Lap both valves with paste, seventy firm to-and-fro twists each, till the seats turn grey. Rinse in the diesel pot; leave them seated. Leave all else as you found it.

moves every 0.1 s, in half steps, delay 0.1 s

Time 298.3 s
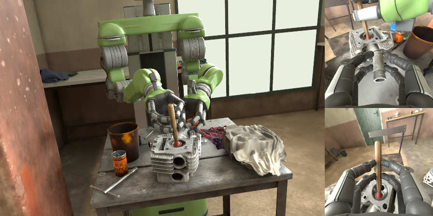C517 R502556404534530411406519470007t518488646i518511646m482511645r482488645e451560527 L510574438451550429418500557022t519519647i518481647m482480646r482520647e536576551

R492506499498462486500
R492506499498462486500
R492506499498462486500
R494506499498462486500
R494506499498460486500
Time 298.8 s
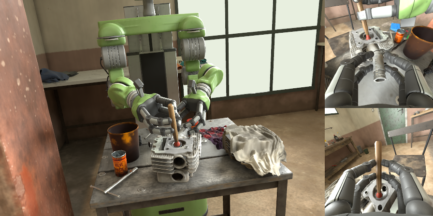C517 R502556404566521428425530441007t518488646i518511646m482511645r482488645e445563523 L510574438451551429418500557022t519519647i518481647m482480646r482520647e536576551

R494506499498460486500
R494506499498462486500
R494506499500468488500
R496504501500492498500
R499504506503520510500
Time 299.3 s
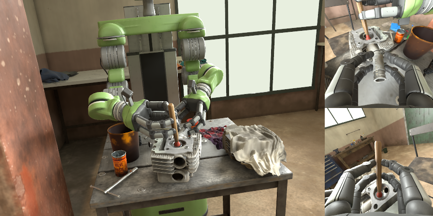C517 R501557404586510451450536421007t518488646i518511646m482511645r482488645e441564511 L510574437451551429418500557022t519519647i518481647m482480646r482520647e536576551

R501502508504534515500
R501504506502536516500
R503504506502536516500
R501504504504536517500
R501504504504538517500
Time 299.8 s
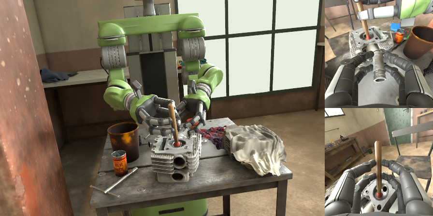C517 R502556404568520430428530438007t518488646i518511646m482511645r482488645e444563521 L510574438451550429418500557022t519519647i518481647m482480646r482520647e536576551

R501504504504538517500
R504504503504536517500
R504504503504538517500
R502504502502538516500
R502504502502538514500
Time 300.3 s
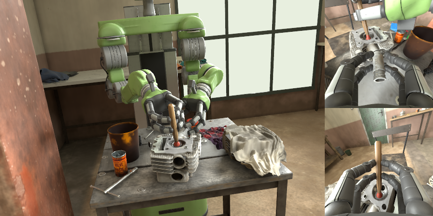C517 R502556404534530411406518471007t518488646i518511646m482511645r482488645e449560527 L510574438451550429418500557022t519519647i518481647m482480646r482520647e536576551

R502506500502538514500
R502504500502536514500
R500504502503524510500
hold
hold
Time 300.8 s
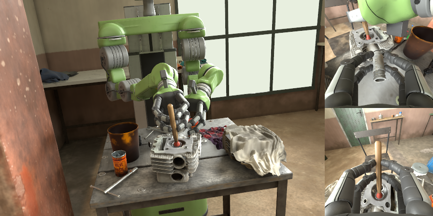C517 R502556404506533406400508497007t518488646i518511646m482511645r482488645e458558525 L510574437451550429418500557022t519519647i518481647m482480646r482520647e536576551

R496506499499486494500e485518504 Le500498498
R494506499500470488500
R492506501498464486500
R492506501498462486500
R492506499498462486500
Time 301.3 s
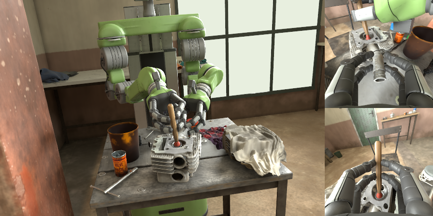C517 R502556404527531409404517477007t518488646i518511646m482511645r482488645e453561527 L510574438451550429418500557022t519519647i518481647m482480646r482520647e536576551

R492506499498462486500
R492506499498462486500
R492506499498462486500
R494506499498462486500
R494506499498462486500
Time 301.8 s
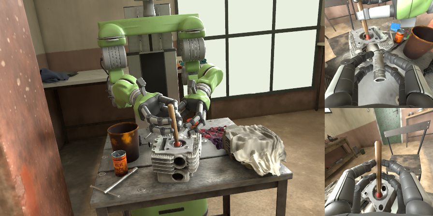C517 R502556404560523424421528446007t518488646i518511646m482511645r482488645e446563524 L510574438451551429418500557022t519519647i518481647m482480646r482520647e536576551

R492506499498462486500
R494506499498462486500
R494506501498462486500
R494506501497466490500
R496504501500492500500
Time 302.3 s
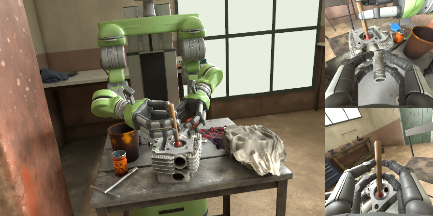C517 R501556404585511448448536423007t518488646i518511646m482511645r482488645e441565513 L510574437451551429418500557022t519519647i518481647m482480646r482520647e536576551

R499504506503520510500
R501504508504532515500
R501504508504536517500
R501504506504536517500
R501504504504536517500
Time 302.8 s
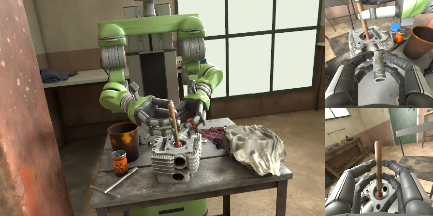C517 R502556404571519432430531436007t518488646i518511646m482511645r482488645e443565519 L510574437451550429418500557022t519519647i518481647m482480646r482520647e536576551

R501504504504538517500
R501504504504538517500
R501504504504538517500
R502504502504538517500
R502506502504538517500
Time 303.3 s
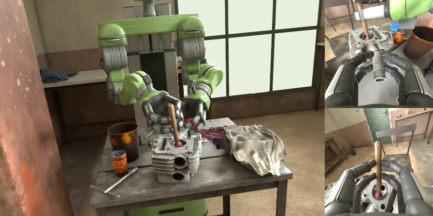C517 R502556404541528413409521464007t518488646i518511646m482511645r482488645e448561527 L510574438451550429418500557022t519519647i518481647m482480646r482520647e536576551

R502506502502538516500
R502506502502538516500
R500506500504532515500
R496506499501508504500
R494506501499480494500
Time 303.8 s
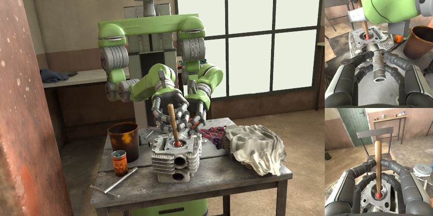C517 R502556404510533406401510493007t518488646i518511646m482511645r482488645e456559525 L510574438451550429418500557022t519519647i518481647m482480646r482520647e536576551

R490506501500466488500i501464477m501466478r501536478
R490506501498464486500
R492506501498464486500
R492506501498462488500
R492508499498462488500
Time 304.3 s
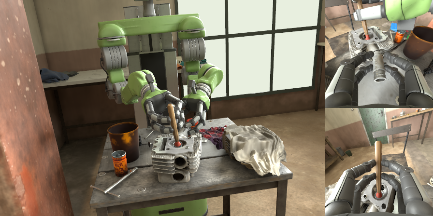C517 R502556404541528413409522464007t519488646i518511646m482511645r482488646e449561527 L510574438451550429418500557022t519519647i518481647m482480646r482520647e536576551

R492508499498462486500t499525487i501464477m501466478r501536477
R492506501500462486500
R492506501498460486500 Lm500534484
R494508499498460486500
R494508499498462486500
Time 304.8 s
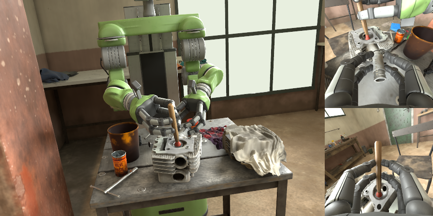C517 R502556404569519430428531438007t518488646i518511646m482511645r482488646e444564521 L510574437451550429418500557022t519519647i518481647m482480646r482520647e536576551

R492506501498462488500
R492506501499466490500
R496506501502492498500
R499504506503520510500
R501504510504532517500
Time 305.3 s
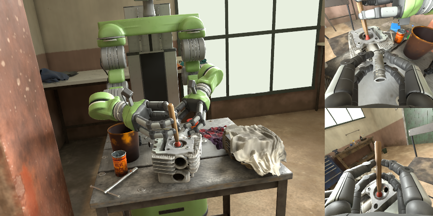C517 R501556404584511447447536423007t518488646i518511646m482511645r482488646e441564511 L510574437451551429418500557022t519519647i518481647m482480646r482520647e536576551

R501504508504536517500
R501504506504536517500
R501504504504536517500
R501504504504538517500
R501504504504538517500
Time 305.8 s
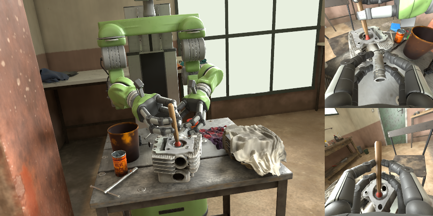C517 R502556404560523423421528446007t518488646i518511646m482511645r482488646e445563523 L510574438451550429418500557022t519519647i518481647m482480646r482520647e536576551

R501506504504536517500
R502506502504538517500
R502506502503538519500
R502506502503538519500
R500506502504538517500
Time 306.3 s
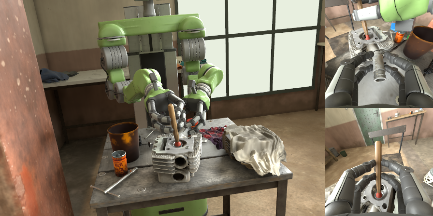C517 R502556404531530410405518474007t518488646i518511646m482511645r482488646e451560527 L510574438451550429418500557022t519519647i518481647m482480646r482520647e536576551

R500506502502536514500
R498506502501524510500
hold
hold
R494506499501484496500e485516504 Le500498498
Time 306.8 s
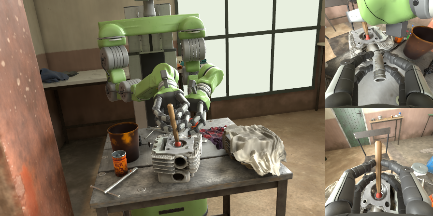C517 R502556404505533406400509497007t518488646i518511646m482511645r482488646e458559525 L510574437451550429418500557022t519519647i518481647m482480646r482520647e536576551

R494508499499470490500
R492506501500464488500
R492506501500462488500
R492508501498462486500
R494508501498462486500
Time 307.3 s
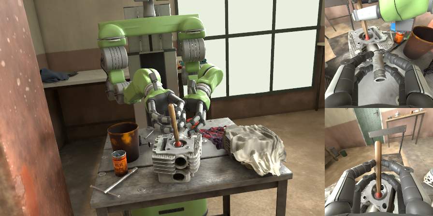C517 R502556404535530411407519470007t518488646i518511646m482511645r482488646e451561527 L510574437451550429418500557022t519519647i518481647m482480646r482520647e536575551

R494508501498462486500
R494508499498462486500
R494506499500462486500
R496506499500462488500
R496506499498460486500
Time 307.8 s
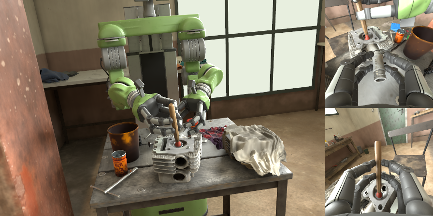C517 R502556404563522425423529443007t518488646i518511646m482511645r482488646e445564523 L510574437451551429418500557022t519519647i518481647m482480646r482520647e536575551

R494506501498460486500
R494506501498462486500
R494506501500466488500
R497506504500492498500
R501504506503520508500
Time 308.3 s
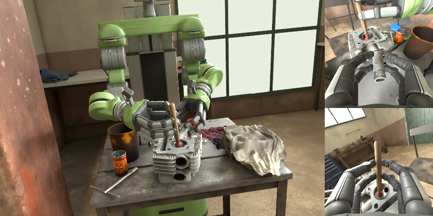C517 R502556404586510451451536421007t518488646i518511645m482511645r482488646e441565510 L510574437451551429418500557022t519519647i518481647m482480646r482520647e536575551

R503504508504532515500
R501504506504536517500
R501504506504538517500
R501504504504538517500
R501504504504538517500
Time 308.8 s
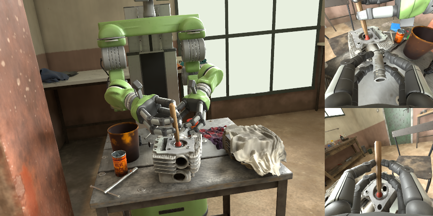C517 R502556404568520430427530438007t518488646i518511646m482511645r482488646e444565521 L510574437451550429418500557022t519519647i518481647m482480646r482520647e536575551

R501504504504536517500t500526485i501465477m501466479
R501504504504536517500
R502506502504538517500
R502506502504538517500
R502506502504538517500
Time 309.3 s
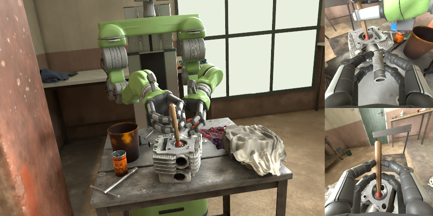C517 R503556404538529412408520467007t518488646i518511646m482511645r482488646e450561527 L510574438451551429418500557022t519519647i518481647m482480646r482520647e536575551

R502506502502538516500
R500506500502534514500
R498506502501508504500
R494506501501480492500
R490506501500466488500
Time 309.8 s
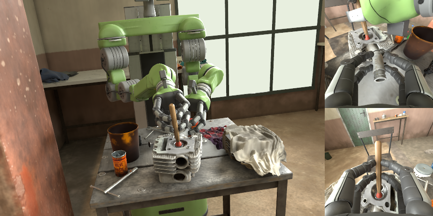C517 R503556404514533407401511489007t518488646i518511646m482511645r482488645e457559525 L510574437451550429418500557022t519519647i518481647m482480646r482520647e536575551

R490508501498464486500
R492508501498462486500
R492508501498462486500
R492508501498462486500
R492508499498462486500
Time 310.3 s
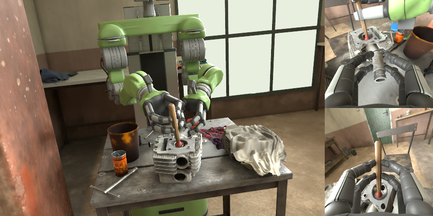C517 R502556404548526416413524458007t518488646i518511646m482511645r482488646e448561526 L510574437451550429418500557022t519519647i518481647m482480646r482520647e536575551

R494508499498462488500
R494506501500462488500
R494506501500460486500
R492508499498460486500
R492508499498462486500
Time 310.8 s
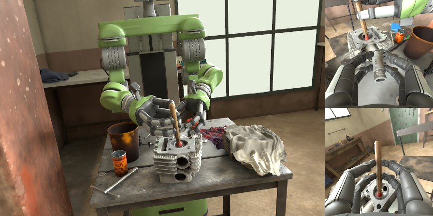C517 R502556404574518435433533433007t518488646i518511645m482511646r482488646e443564518 L510574437451551429418500557022t519519647i518481647m482480646r482520647e536575551

R494506501500466488500
R495504503500492498500
R499504506503520510500
R503504510504532517500
R501504508504536517500
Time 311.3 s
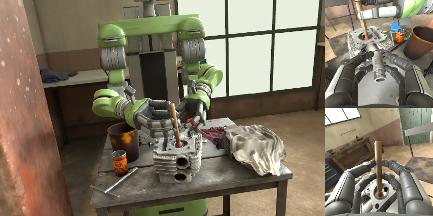C517 R502556404582512445444535425007t518488646i518511645m482512646r482488646e442565513 L510574437451551429418500557022t519519647i518481647m482480646r482520647e536575551

R501506506504538517500
R501506504504538517500
R501506504504536517500
R501506504504536517500t500525486r500536476
R501506504504538517500
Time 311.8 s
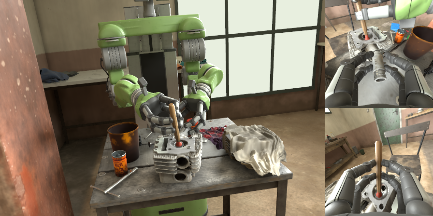C517 R503556404554525419416526452007t518489646i518512646m482511646r482488646e446562525 L510574437451550429418500557022t519519647i518481647m482480646r482520647e536575551

R502506502504538517500
R502506502504538517500
R502506502504538517500
R502506502504538517500
R500506502502536516500
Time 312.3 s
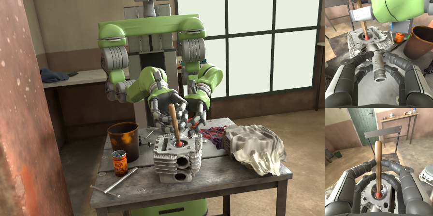C517 R503556404524531408403516481007t519488646i518512646m482511646r482488645e453560526 L510574437451551429418500557022t519519647i518481647m482480646r482520647e536575551

R498506502500522512500
R498506502501508506500
hold
hold
R494506501501486496500
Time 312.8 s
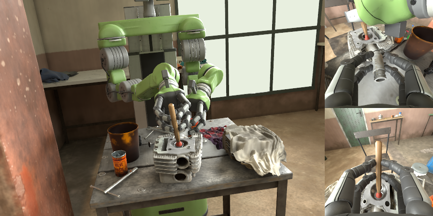C517 R503556404506533406400509497007t519488646i518512646m482511646r482488645e458559524 L510574437451550429418500557022t519519647i518481647m482480646r482520647e536575551

R492508501499470490500
R490508501498464486500 Lm500534485
R490508501498462486500
R492508501500462488500
R492508501500462488500
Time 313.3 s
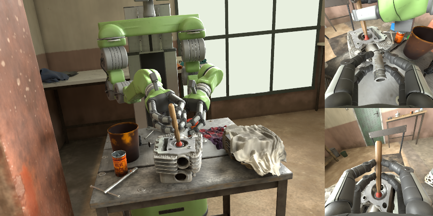C517 R503556404535529411407520470007t519488646i518512646m482511646r482488646e451560527 L510574437451550429418500557022t519519647i518481647m482480646r482520647e536575551

R492508501498462488500
R492508501498462486500
R492508501498462486500
R492508499498460486500
R494508499500460488500
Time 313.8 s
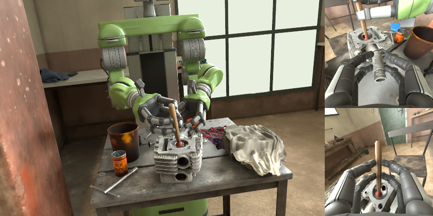C517 R502556404566520428425530441007t519488646i518511645m482511646r482488646e445564523 L510574437451550429418500557022t519519647i518481647m482480646r482520647e536575551

R494506501500462488500
R492506501498462486500
R492506501498466488500
R495506503500492498500
R499504506503520510500
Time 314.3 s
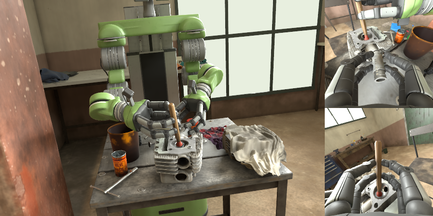C517 R502556404586509450451536421007t519488646i518511645m482511646r482488646e441565511 L510574437451551429418500557022t519519647i518481647m482480646r482520647e536575551

R501504508504532517500
R501504508506536517500
R501504506506536517500
R501504504504536517500
R501504504504538517500
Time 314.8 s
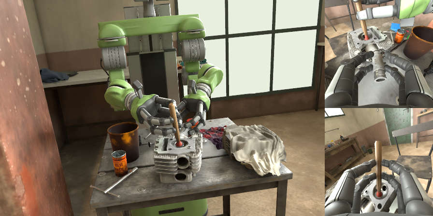C517 R502556404566521428425530441007t519488646i518511645m482511646r482488646e444564521 L510574437451550429418500557022t519519647i518481647m482480646r482520647e536575551

R501504504504538517500
R501506504504536517500
R501506504504536517500
R502506502504538517500
R502506502504538517500
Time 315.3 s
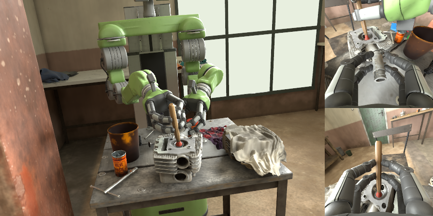C517 R503556404534530411406519470007t519488646i518512646m482511646r482488646e450561527 L510574438451551429418500557022t519519647i518481647m482480646r482520647e536575551

R502506502504538517500
R500506500502534514500i501465478m501466478r501537475
R496506501501508506500
R492506501499480494500
R490508501498466488500 Lm500534484
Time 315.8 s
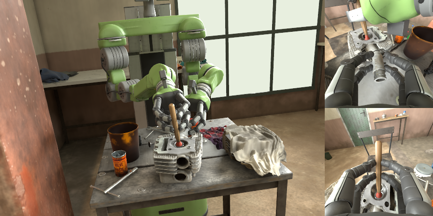C517 R503556404511533406401511492007t519488646i518512646m482511645r482488645e457559525 L510574437451550429418500557022t519519647i518481647m482480646r482520647e536575551

R490508501498464486500
R492508501500462486500
R492506501500462488500
R492508501498462488500
R492508501498462486500
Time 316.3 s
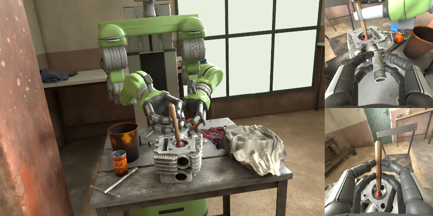C517 R503556404548527416413524458007t519488646i518512646m482511645r482488645e448561526 L510574437451550429418500557022t519519647i518481647m482480646r482520647e536575551

R492508501498462486500
R492508501498462488500
R492506501500460488500
R492508501500460486500
R492508501498462486500
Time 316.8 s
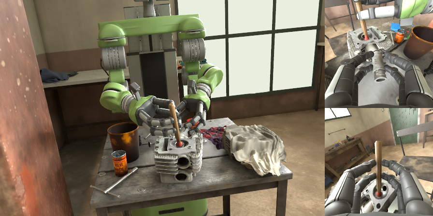C517 R502556404576516438436533431007t519488646i518511645m482511646r482488646e443565518 L510574437451550429418500557022t519519647i518481647m482480646r482520647e536575551

R494506501499466490500
R495506503502492500500
R499504506503518510500
R501504510504532515500 Lm500534485
R501504508504536517500
